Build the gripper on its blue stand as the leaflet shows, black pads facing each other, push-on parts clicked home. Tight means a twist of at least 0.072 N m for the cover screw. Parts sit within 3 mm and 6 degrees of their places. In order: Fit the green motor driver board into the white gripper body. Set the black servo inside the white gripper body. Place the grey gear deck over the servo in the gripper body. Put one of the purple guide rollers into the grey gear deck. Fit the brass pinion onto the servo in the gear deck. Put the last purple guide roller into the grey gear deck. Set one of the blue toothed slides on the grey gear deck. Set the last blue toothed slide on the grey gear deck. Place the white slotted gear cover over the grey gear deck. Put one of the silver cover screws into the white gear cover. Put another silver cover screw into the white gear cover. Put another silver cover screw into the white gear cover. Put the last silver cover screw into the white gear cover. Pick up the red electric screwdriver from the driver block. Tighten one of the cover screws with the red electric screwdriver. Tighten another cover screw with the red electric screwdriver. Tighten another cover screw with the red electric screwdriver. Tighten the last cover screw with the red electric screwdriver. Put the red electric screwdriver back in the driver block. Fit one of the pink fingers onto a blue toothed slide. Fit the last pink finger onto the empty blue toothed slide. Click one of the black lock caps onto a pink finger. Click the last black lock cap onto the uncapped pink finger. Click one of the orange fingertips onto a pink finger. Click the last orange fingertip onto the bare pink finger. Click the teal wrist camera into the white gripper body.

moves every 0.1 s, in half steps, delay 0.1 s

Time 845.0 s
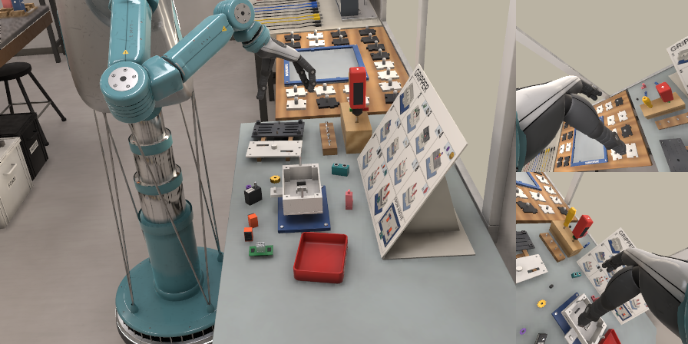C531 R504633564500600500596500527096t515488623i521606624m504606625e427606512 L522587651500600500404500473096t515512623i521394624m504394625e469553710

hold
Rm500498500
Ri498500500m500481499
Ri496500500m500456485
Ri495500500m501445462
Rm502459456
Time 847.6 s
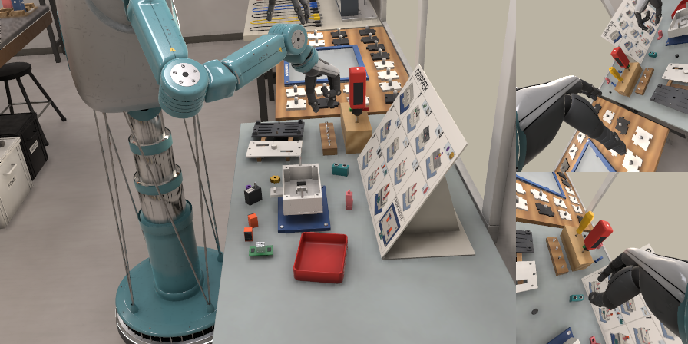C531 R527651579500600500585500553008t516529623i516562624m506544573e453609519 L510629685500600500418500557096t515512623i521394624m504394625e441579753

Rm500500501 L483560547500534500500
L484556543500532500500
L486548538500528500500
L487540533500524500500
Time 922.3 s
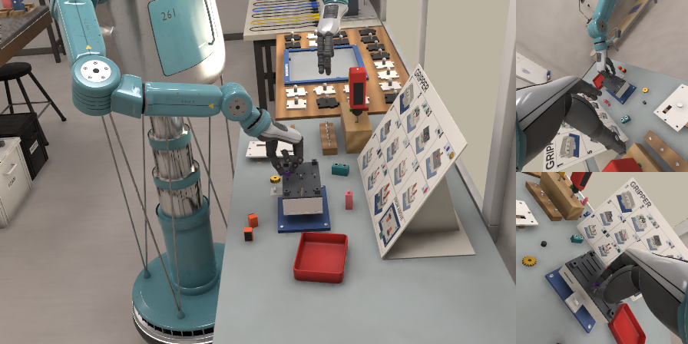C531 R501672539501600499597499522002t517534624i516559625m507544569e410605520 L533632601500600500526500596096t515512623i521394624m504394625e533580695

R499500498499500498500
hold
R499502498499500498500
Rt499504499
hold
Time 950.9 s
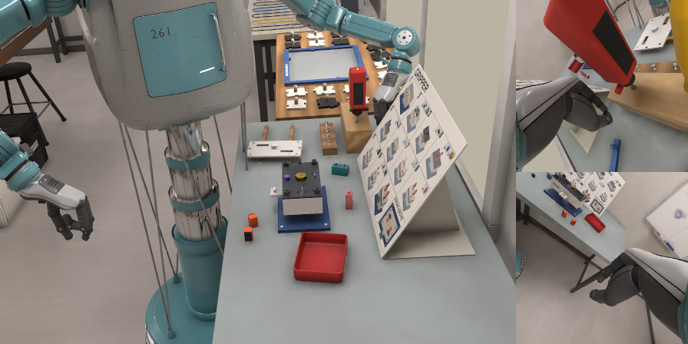C531 R397663478500600500598500480010t515529625i515564625m507544574e327585526 L570676606499600501559500581001t516464624i515439626m506456570e532615665

L487392473500514506500
L483396465500514506500
L478400456502514506500
L472406450501514504500
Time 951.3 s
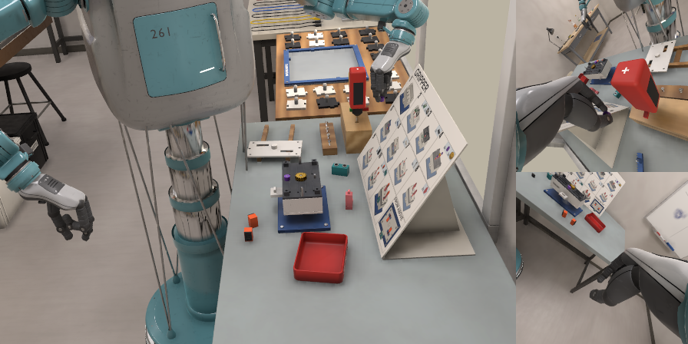C531 R397663478500600500598500480010t515529625i515564625m507544574e327585526 L566656601496600501566502575001t516464624i515439626m506456570e537611666

L465412442499514504500
L459420435499514504500
L455432428501512504500
L449444422501510504500
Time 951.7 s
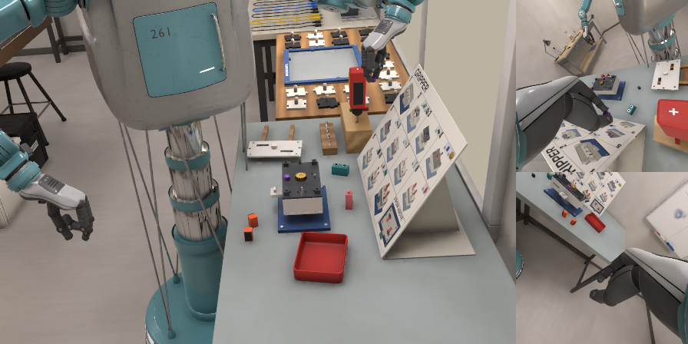C531 R397663478500600500598500480010t515529625i515564625m507544574e327585526 L557636586494600503574502568001t516464624i515439626m506456570e548604659

L442458415499510502500
L437472413499508502500t500497500i501504499e544472445
L433488412499506502500e537482438
L433504412498506501500e527502431
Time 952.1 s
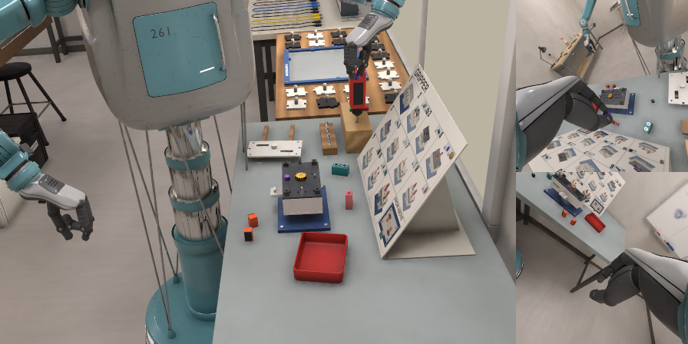C531 R397663478500600500598500480010t515529625i515564625m507544574e327585526 L543629568493600504578503563002t516465625i516440626m506456570e558597647

L434522414
L434536416496502501500
L434552422496502499500
L439566431495500497500
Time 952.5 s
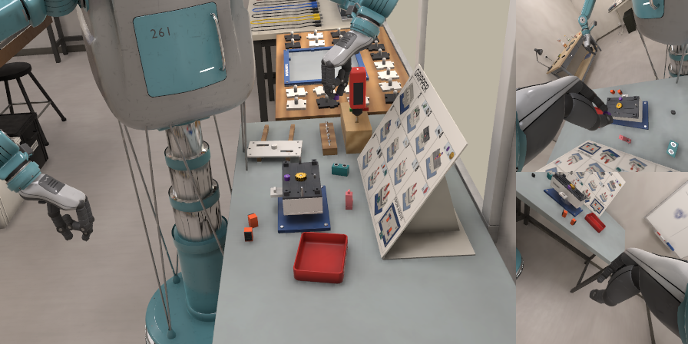C531 R397663478500600500598500480010t515529625i515564625m507544574e327585526 L529636551494600504579503561002t515465625i516440626m506456570e557606630

L446580441495496497500
L456588451497494497500
L465594463496492495500
L475592474496490493500
